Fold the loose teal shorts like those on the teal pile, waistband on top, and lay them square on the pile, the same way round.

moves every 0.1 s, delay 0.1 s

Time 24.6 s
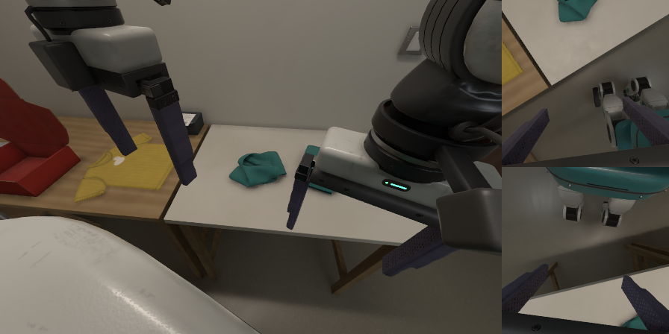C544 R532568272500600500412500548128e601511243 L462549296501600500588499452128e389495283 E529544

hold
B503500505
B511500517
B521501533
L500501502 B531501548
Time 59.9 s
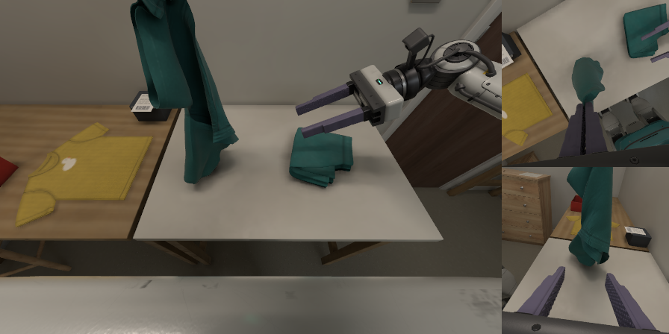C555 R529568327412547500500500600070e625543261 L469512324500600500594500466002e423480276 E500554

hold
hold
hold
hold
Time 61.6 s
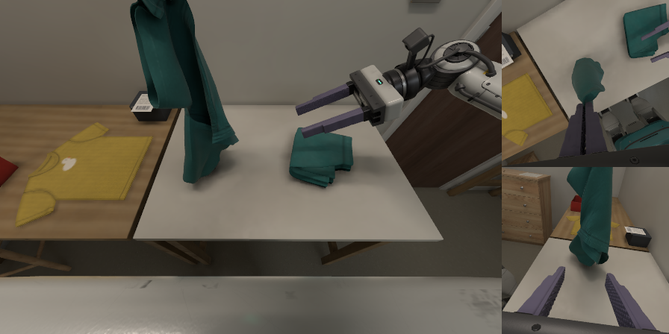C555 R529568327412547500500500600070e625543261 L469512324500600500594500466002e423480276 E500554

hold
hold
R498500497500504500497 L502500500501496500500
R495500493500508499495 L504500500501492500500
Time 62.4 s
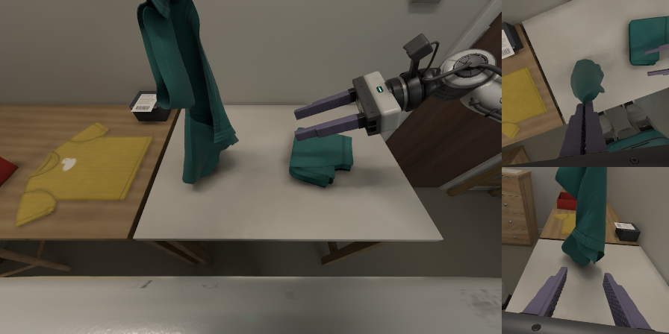C555 R526568323413548513515500599062e629541255 L471512324500600501598500480002e424479276 E500554

R491500494500510499500 L504500500500491500500e505495496
R491500495500510500496 L505500500500491500500e504497498
R491500496500510500500 L504500500500491500500e504497498
R491500496500510499500 L504499500500491500500e505496496
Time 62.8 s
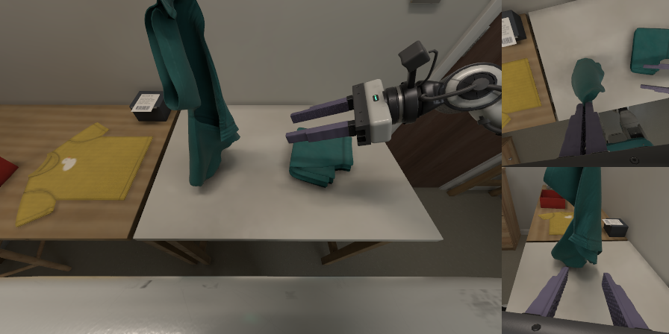C554 R522568321417549527530500595058e631539251 L473513324500600500600500494002e426478275 E500554

R490499496500510499500 L504499500500490500500e505497497
R490499496499510499495 L504500501500490500500e504498499
R490500496499510499500 L505500501500491500500
R489500497499510500500 L505500500501491500500
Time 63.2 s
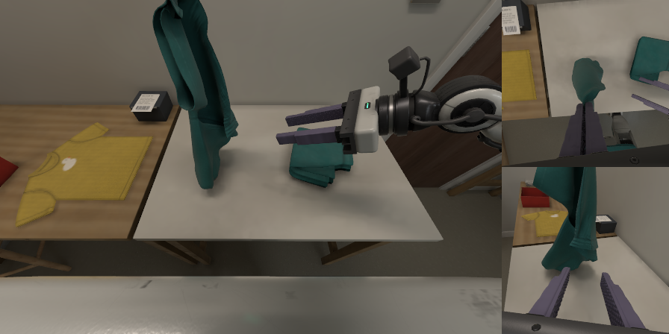C554 R518568319423550538544500590053e632536250 L475513324500600500600500508002e428477274 E500554

R488500498499510500500 L504500500501491500500
R487500499499510499495 L504500500500491499500
R485500500500510499500 L504499500500491499500
R484500501500510499500 L504500500500491500500
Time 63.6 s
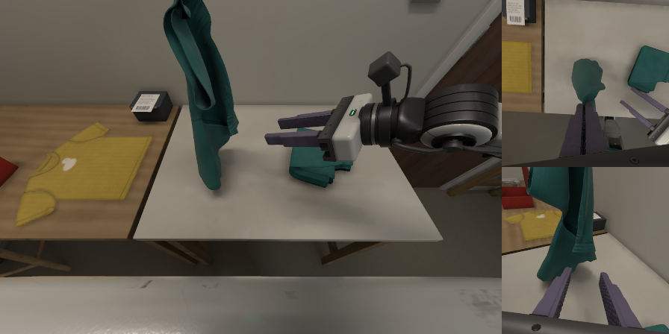C554 R513568319429551549557500582048e630536255 L477513324500600500598500521002e430476274 E500554

R483499501500510500500 L505500500500491500500
R482499502499511500496e477504532 L505500500500490500500
R481499503499511500500 L504499500500490500500
R480499503500510499497 L504499500500491500500
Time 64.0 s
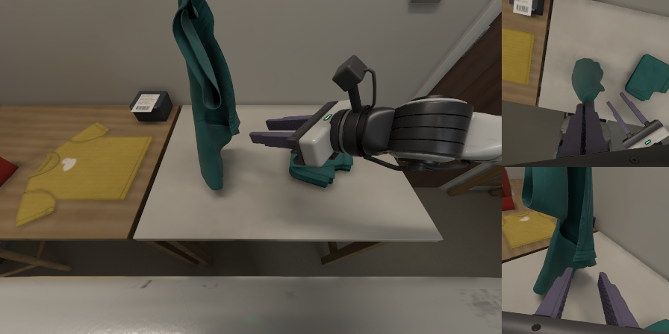C555 R505568319438552559569500572044e622539267 L479513324500600500594500535002e431476274 E500554

R480500503500510499500 L504500500500491500500
R481499503499509500500 L504500500500491500500
R488499502499506500500
R496500501
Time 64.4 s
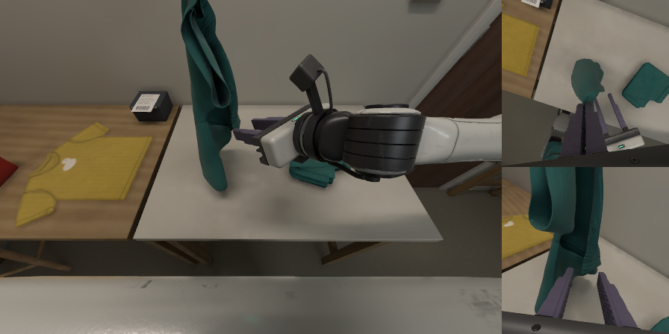C555 R496567320448553566579500562041e606541283 L480513324500600500588500547002e434475274 E500554

hold
L501500500
hold
R500500499
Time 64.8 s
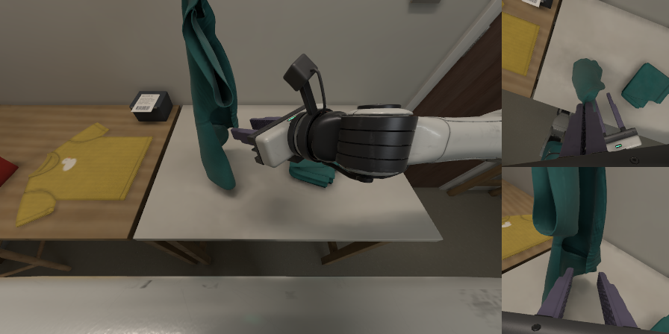C554 R496568321448553567579500562041e605541283 L480513324500600500588500547002e433475274 E500554

hold
hold
hold
hold
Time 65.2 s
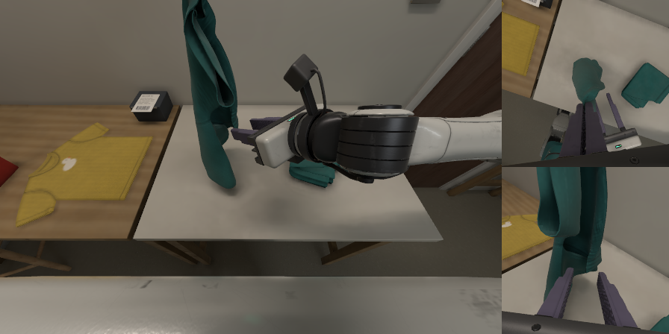C554 R496568320448553567579500562041e605541283 L480513324500600500588500547002e433476274 E500554

hold
hold
hold
hold
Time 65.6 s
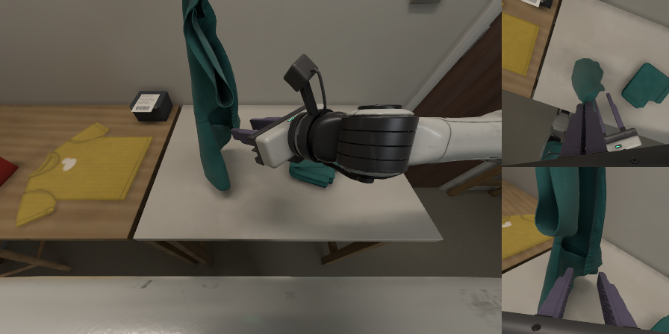C554 R496568320448553567579500562041e605541283 L480513324500600500588500547002e433476274 E500554

hold
hold
hold
hold
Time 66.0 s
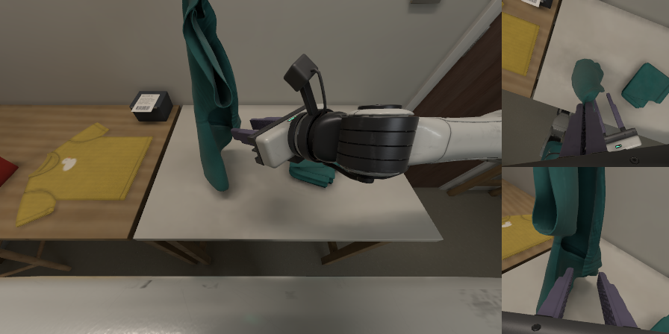C554 R496568320448553567579500562041e605541283 L480513324500600500588500547002e433476274 E500554

hold
hold
hold
hold
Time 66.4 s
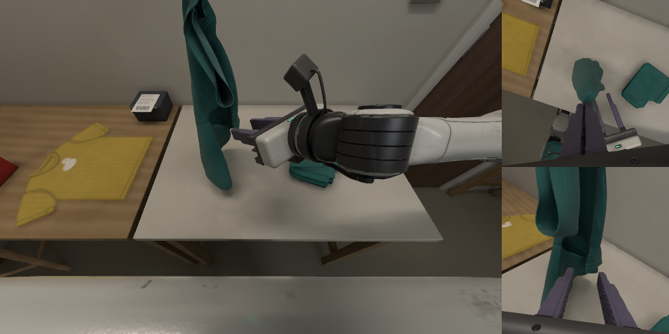C555 R496568320448553567579500562041e605541283 L480513324500600500588500547002e433476274 E500554

hold
hold
hold
hold
R498501503500503500500
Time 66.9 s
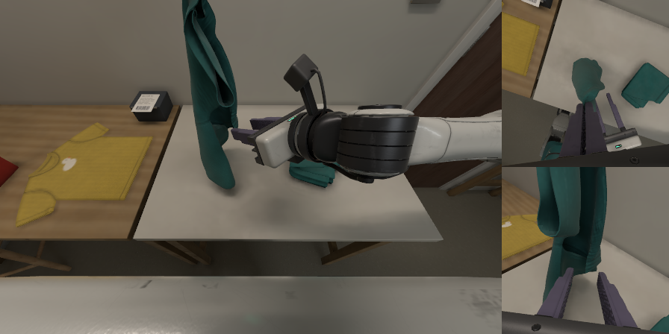C555 R496568320448553567579500562041e605541283 L480513324500600500588500547002e433476274 E500554

R496502505501506500500
R495503506500507500500
R495503507500508500500 L500499500500499500500
R496504508500508500500
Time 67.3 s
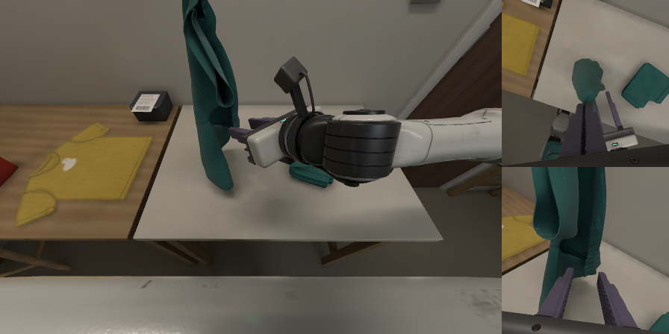C555 R495568322452553570583500556041e600543286 L480513324500600500588500547002e434476274 E500554

R496505507500507500500e482501509
R496504508501507500500e483502508
R496504508501507500500e483501508
R496505508500506501500e485504505
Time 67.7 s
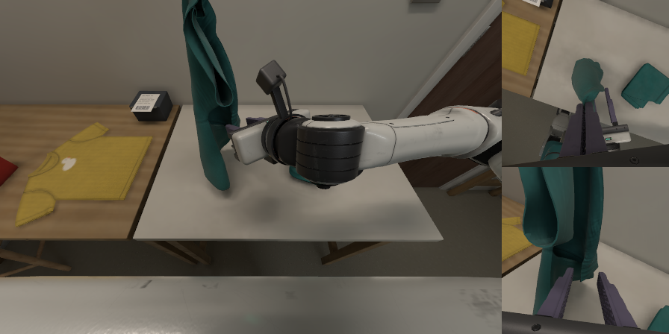C555 R493570326461553575589500546041e592544290 L480513324500600500588500547002e434475274 E500554

R495505509500504501500e489505503
R495506509500502500500e492504502 L500500500
R496507509e496503501
R496508511
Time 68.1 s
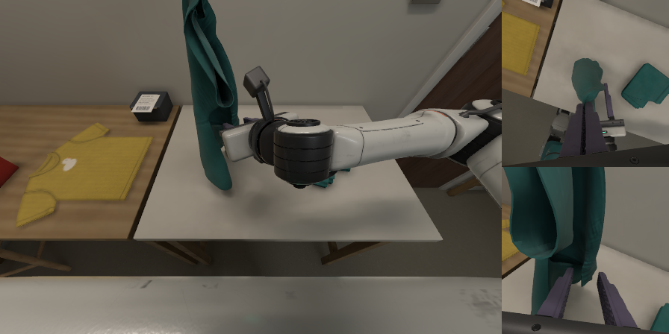C554 R491573329465552578591500541041e587545292 L480513324500600500588500547002e434476274 E500554

R496507511
R497504506
R499501502
hold
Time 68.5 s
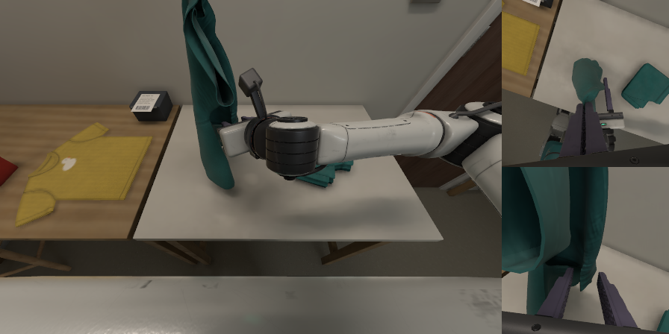C555 R489575333466553578591500540041e586546292 L480513324500600500588500547002e434476274 E500554

hold
hold
hold
hold
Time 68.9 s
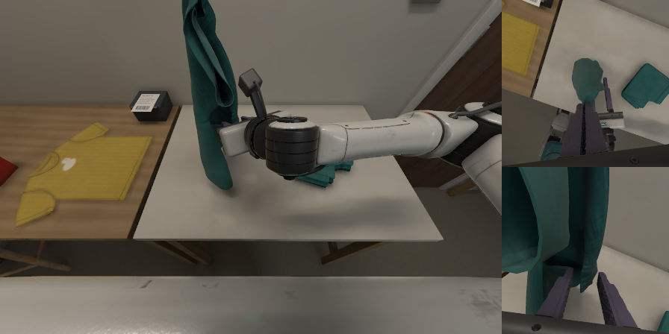C555 R489575334465553578591500541041e587547292 L480513324500600500588500547002e434475274 E500554

hold
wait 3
R500500500500500500488
hold
hold
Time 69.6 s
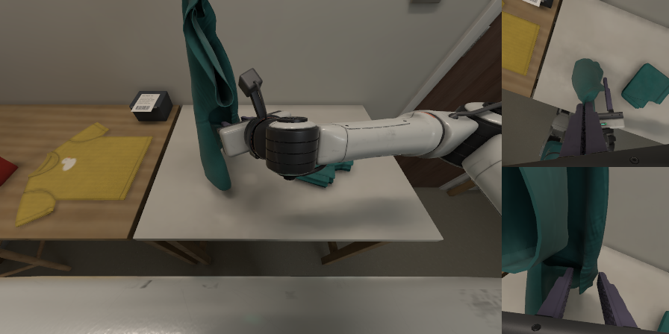C555 R489575334465553578591500541041e587546292 L480513324500600500588500547002e434476274 E500554

hold
R500500500500500500490
hold
R500500500500500500490
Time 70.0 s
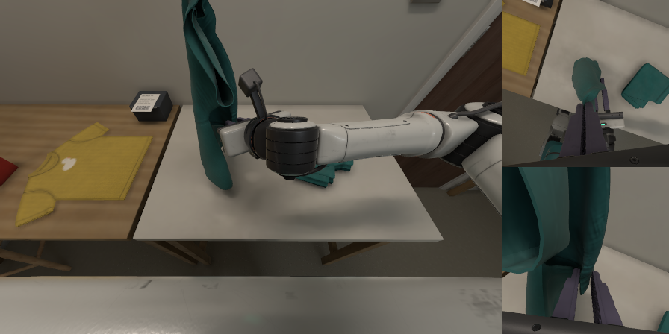C554 R489575334465553578591500541019e587546292 L480513324500600500588500547002e434476274 E500554

hold
R500500500500500500491
hold
hold
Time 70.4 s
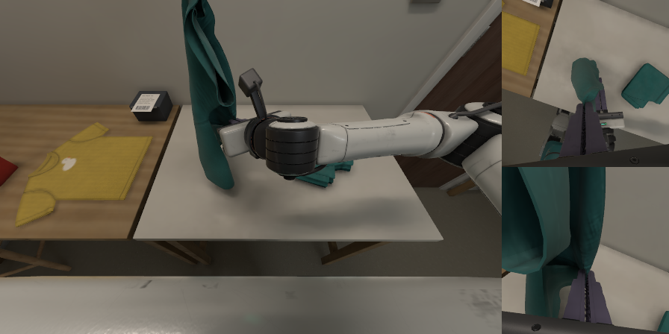C555 R489575334465553578591500541003e587547292 L480513324500600500588500547002e434476274 E500554

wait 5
R503496500498497498500 L495499499500503500500
R506493500496493496500 L491499499500507500500
R507491499495491496500 L489499499500508500500
R506491499495491496500 L489500499500508501500
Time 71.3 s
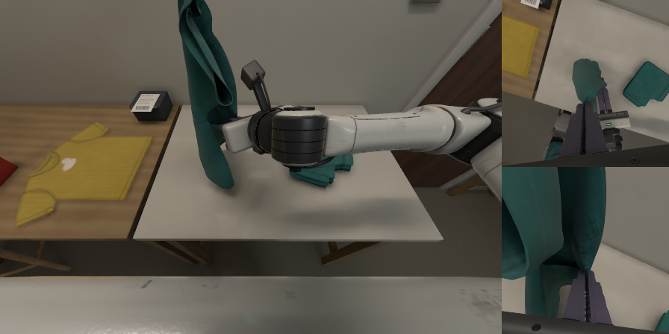C555 R491574334463556574589499545003e590544291 L478512324500600500590500543002e432476273 E500554

R506491500495492496500 L489500499500508501500
R507490500495492496500 L489499499500508500500e491498496
R507491499495491496500 L489499499500508500500
R506490499495491496500 L490499499500508500500
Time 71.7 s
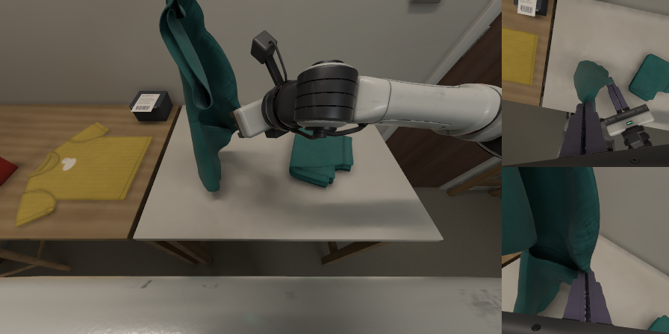C555 R494569333457564564582497557003e597537288 L473512324500600500595500530002e427475272 E500554

R506490499495492496500 L490500499500508500500
R506489499495492496500 L489500499500507500500
R505489498495492496500 L489500499500508500500
R505489498495491496500 L490499500500508500500
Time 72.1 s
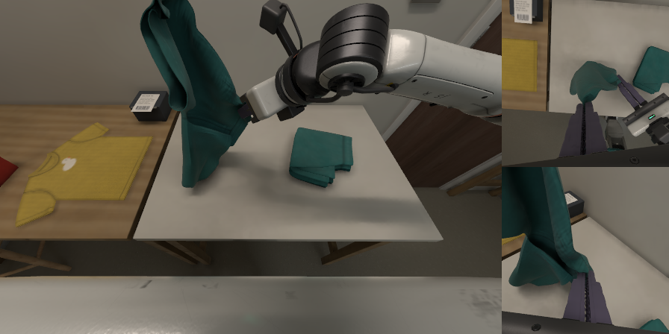C555 R496565333455570554575497566003e600533287 L469513323500600500598500520002e424476272 E500554

R505489498495491496500 L490499500500508500500
R506489498495492496500 L490500499500508500500e494498495
R505488497495492496500 L490500499500508500500e494496493
R504488496495492495500 L490499499500508500500e494497495
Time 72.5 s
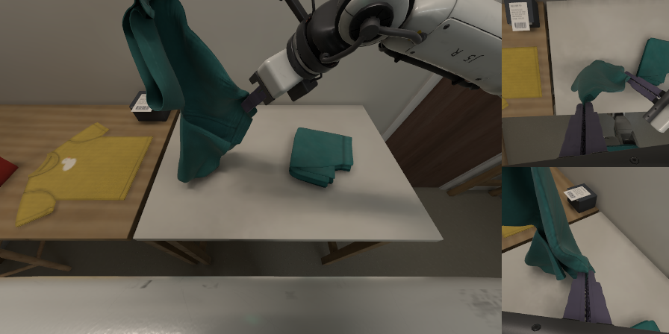C555 R498560332453577543566498575003e601529287 L465512323500600500600500508002e420476271 E500554

R504487496496492495500 L490499499500508501500e493500497
R504487497496492495500 L489500499500508501500e493501498
R505487497497492494500 L490500499500508500500e492502498
R505487497497492494500 L490500499500508500500e492502498
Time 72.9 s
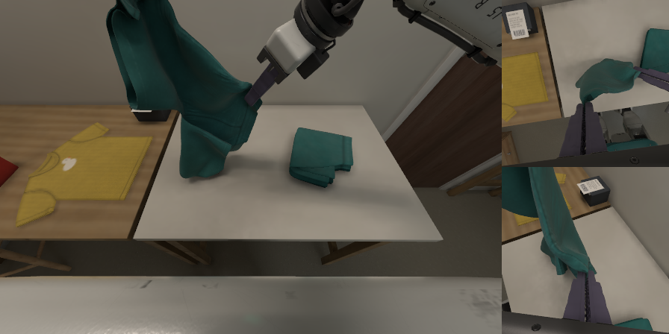C554 R500555330454583532556499583003e599524287 L460512323499600500600501496002e417476270 E500554

R504487496498492494500 L490501499500508500500
R504486497498492493500 L490501499500508500500
R505486497498492493500 L490501500500508500500
R505486497498492493500 L490501500500508500500
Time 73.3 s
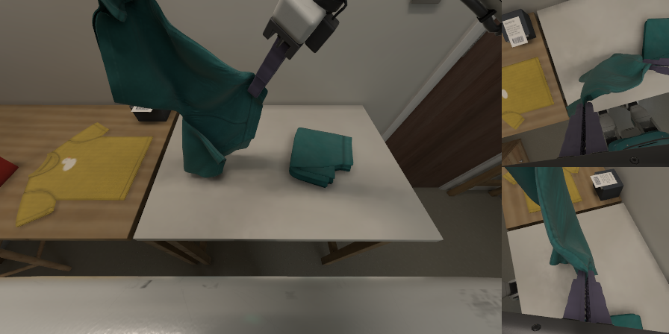C555 R502549329459588523545498589003e594519289 L456513323500600500599500484002e413477269 E500554

R504485497498492494500 L491501499500508500500
R504484497497492494500 L490501499500508500500
R504484496497492494500 L490501499500508500500
R504484496498492493500 L490501499500508500500
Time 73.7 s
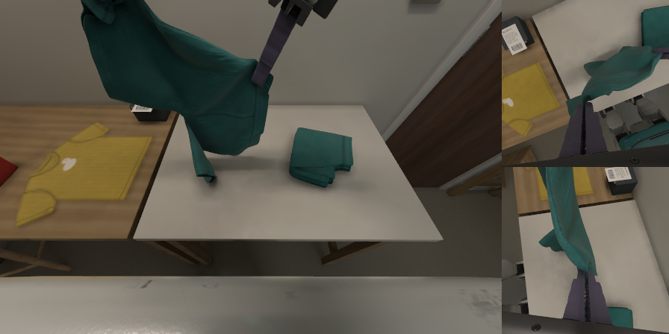C554 R504542328465592515534497594003e589514290 L452513322500600500596500473002e410478269 E500554

R504484497498492493500 L490501499500508500500
R503484497498492494500 L490501499500508500500
R504484496498492494500e486480497 L490502500500507500500
R504483496498492493500e486475493 L491502500500507501500
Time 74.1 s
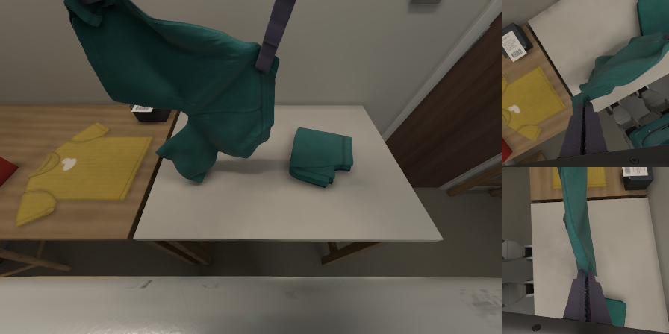C554 R506536326473596508522498598003e582508291 L447514322500600500592500461002e406480268 E500554

R503482496498492493500e485474492 L491502499500508501500
R503484496498492494500e485477493 L491502499500508500500
R502490498 L494501499
hold
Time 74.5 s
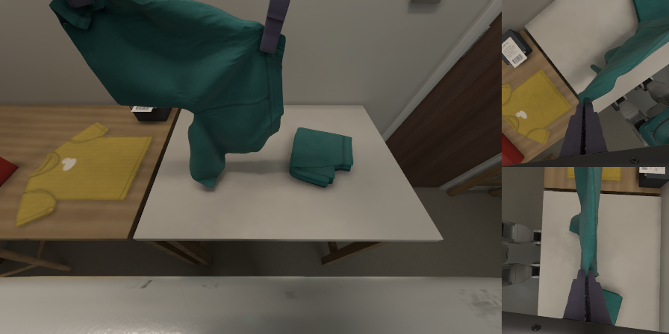C554 R507528324482598502510500600003e576497288 L443515322500600501587500451002e404481267 E500554

R501500500
hold
hold
hold
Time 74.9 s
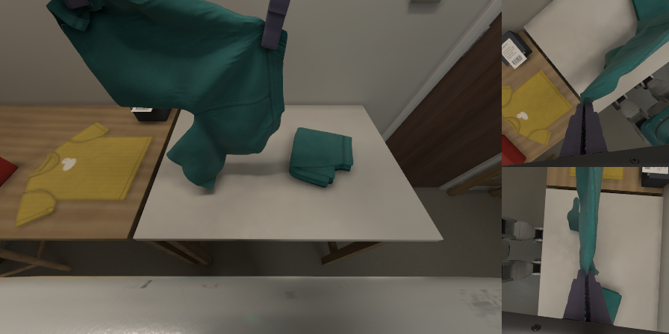C555 R507527324482598502509500600003e575496287 L443515322500600500587500450002e403482267 E500554

hold
hold
L500500500500501500500
hold
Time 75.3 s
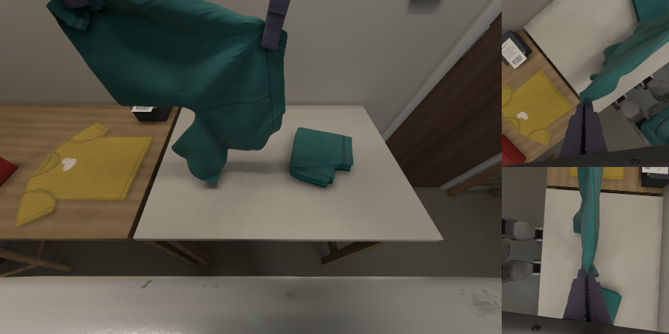C554 R507527324482598502509500600003e575496287 L443515322500600500587500450002e403482267 E500554

hold
hold
hold
hold
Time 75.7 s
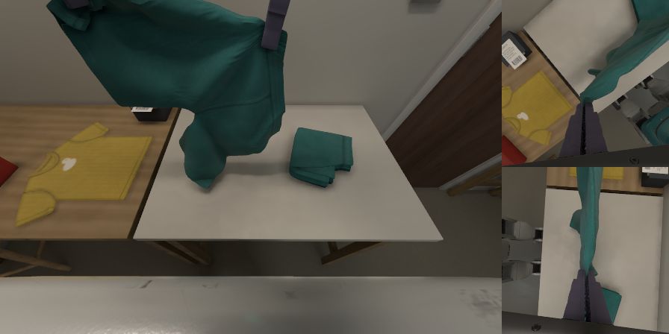C555 R507527324482598502509500600003e575496287 L443515322500600500586500450002e403482267 E500554

hold
hold
hold
hold
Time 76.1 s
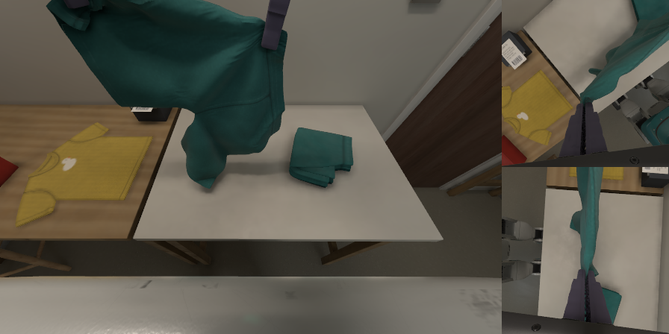C555 R507527324482598502509500600003e575496287 L443515322500600500586500450002e403482267 E500554

hold
hold
hold
hold
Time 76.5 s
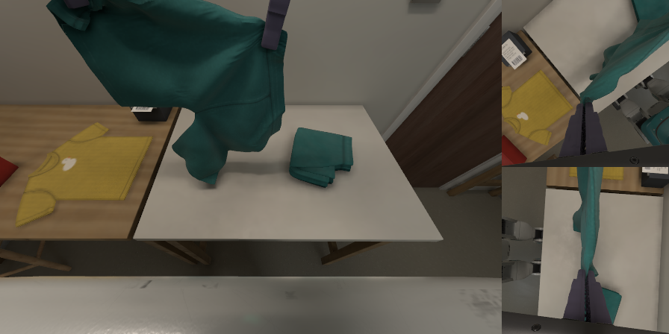C554 R508527324482598502509500600003e575496287 L443515322500600500586500450002e403482267 E500554

hold
hold
hold
hold
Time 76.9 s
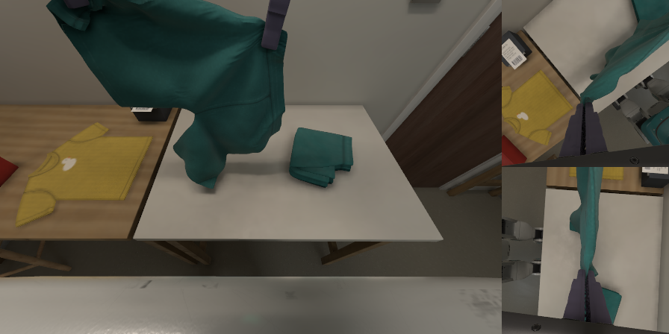C554 R507527324482598502509500600003e575496287 L443515322500600500586500450002e403482267 E500554

hold
hold
hold
hold
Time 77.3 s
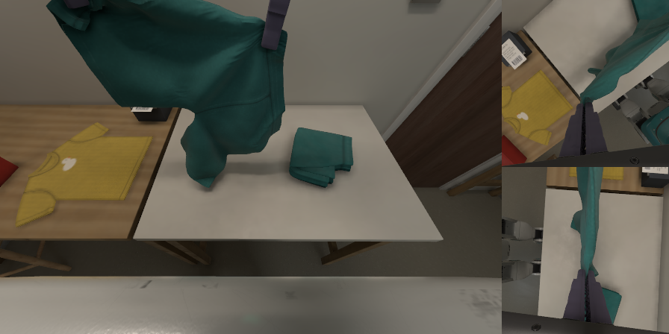C554 R507527324482598502509500600003e575496287 L443515322500600500586500450002e403482267 E500554

hold
hold
hold
hold
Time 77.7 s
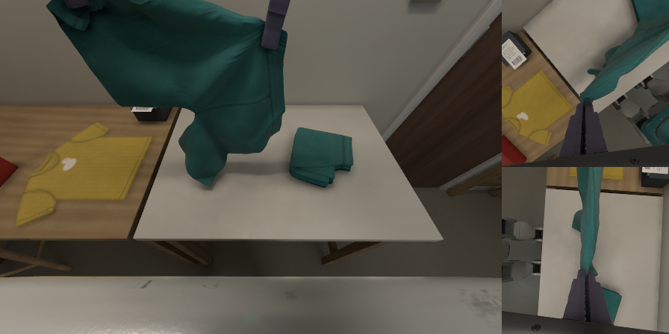C554 R507527324482598502509500600003e575496287 L443515322500600500586500450002e403482267 E500554

hold
hold
hold
hold
